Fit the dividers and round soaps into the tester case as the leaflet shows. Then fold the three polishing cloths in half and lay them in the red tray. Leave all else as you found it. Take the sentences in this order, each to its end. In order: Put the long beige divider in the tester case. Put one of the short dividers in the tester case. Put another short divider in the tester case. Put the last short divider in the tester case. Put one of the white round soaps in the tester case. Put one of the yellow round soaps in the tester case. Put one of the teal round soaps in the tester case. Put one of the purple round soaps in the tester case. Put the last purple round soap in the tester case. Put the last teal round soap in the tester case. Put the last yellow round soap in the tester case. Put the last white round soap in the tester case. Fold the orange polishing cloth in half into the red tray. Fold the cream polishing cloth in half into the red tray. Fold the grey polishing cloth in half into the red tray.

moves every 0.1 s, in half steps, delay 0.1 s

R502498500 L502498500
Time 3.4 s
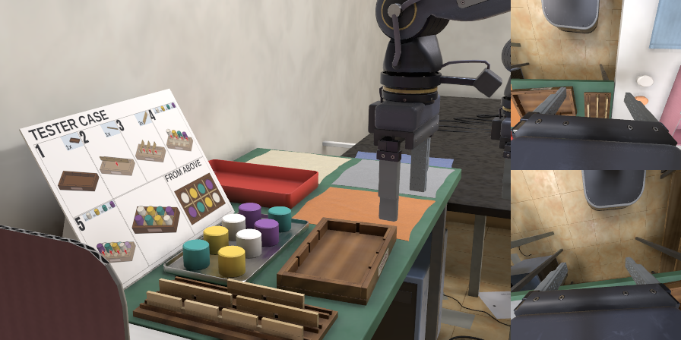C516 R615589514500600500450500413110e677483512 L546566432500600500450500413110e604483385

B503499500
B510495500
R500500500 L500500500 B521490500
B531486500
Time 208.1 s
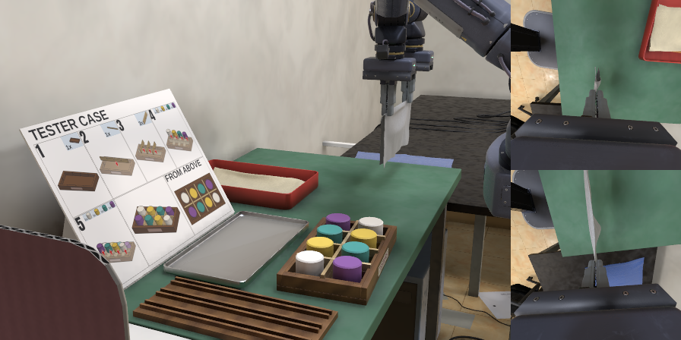C516 R598575649500600499411500546002e645462616 L577575607500600500411501545002e563487535

B507500500
B518500500
B531501500
B542502500
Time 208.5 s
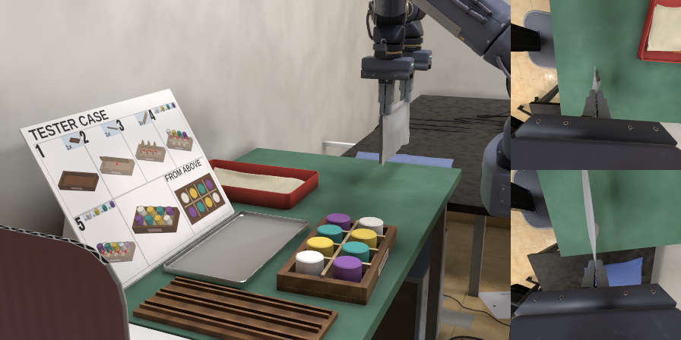C516 R596574651499600500411500546002e642462618 L574574609500600500411500545002e560488537

B551502500
B558501500
B560501500
B558501500
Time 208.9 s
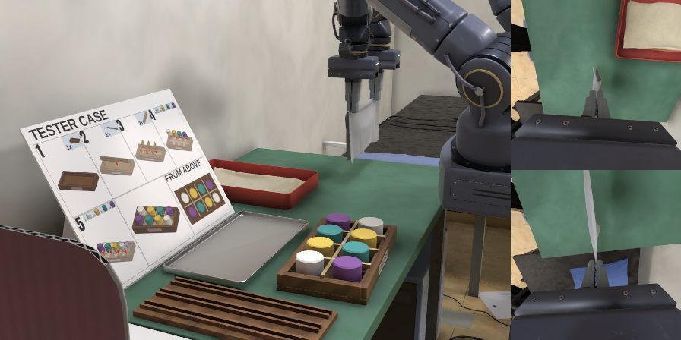C516 R576575661500600499411500546002e623463628 L555574619500600500411500545002e540488548

B556502500
B549502500
B540501500
B530500500
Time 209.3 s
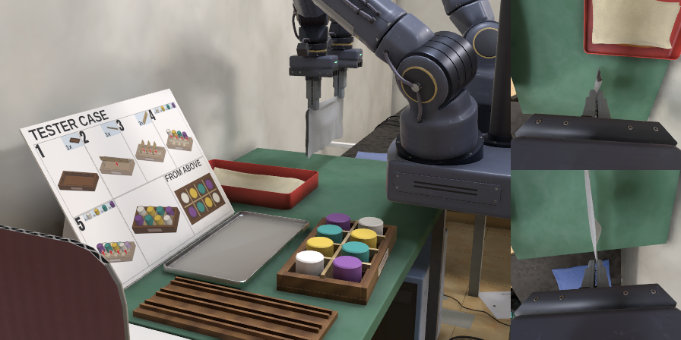C516 R555575673500600499411500546002e602462640 L533575631501600500411501545002e520487559

B516500500
hold
hold
hold
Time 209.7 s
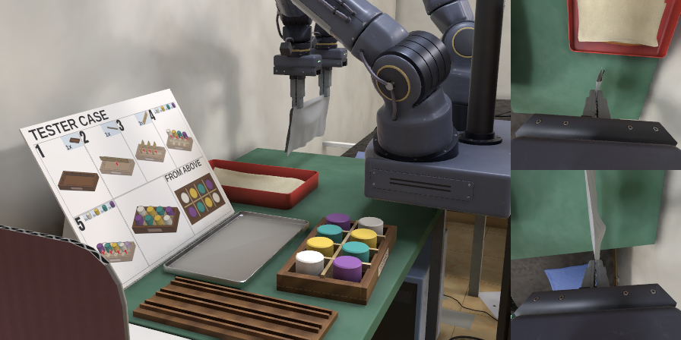C516 R548575677500600499411500546002e595462644 L526575635501600500411501545002e512487563

L496502500
hold
hold
hold
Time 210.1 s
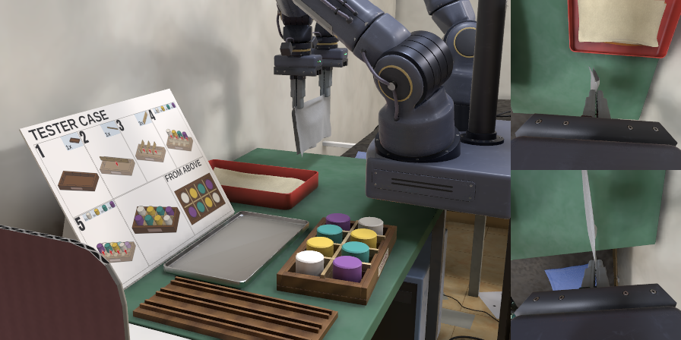C516 R548575677500600499411500546002e595462644 L526575635501600500411501545002e512488563

hold
hold
hold
hold
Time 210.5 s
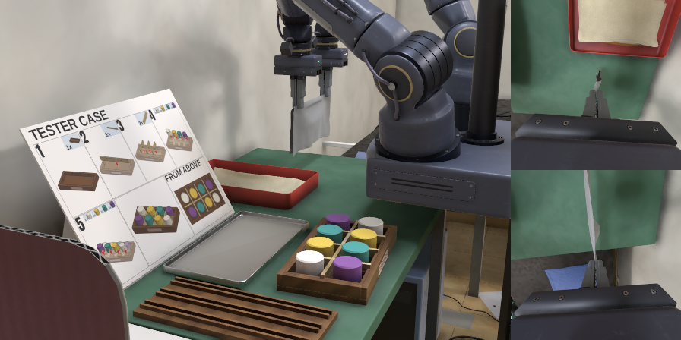C516 R548575677500600499411500546002e595462644 L526575635500600500411501545002e512488563

hold
hold
hold
hold
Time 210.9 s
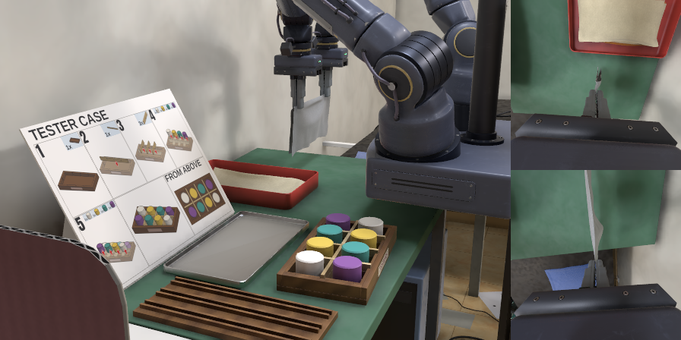C516 R548575677500600499411500546002e595462644 L526575635500600500411501545002e512488563

hold
hold
R491498493500494500500 L499498488500494500500
R482496486500488502500 L497498477500488500500
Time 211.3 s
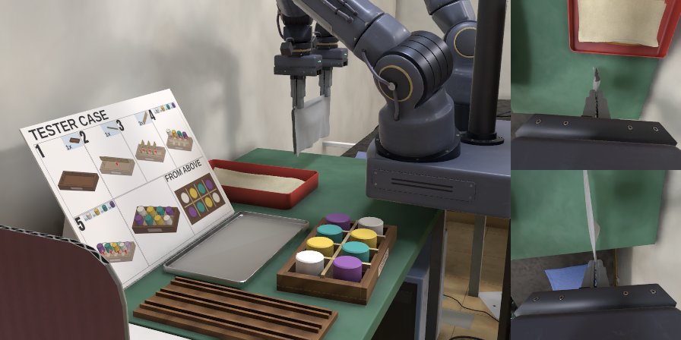C516 R548575677500600499411500546002e595462644 L526575635500600500411501545002e512488563

R474496481502486502500 L495496471502486502500
R468496478502484502500 L496496467502484502500
R463496475502480502500 L494496463502480502500
R459496471502478502500 L495496459502478502500
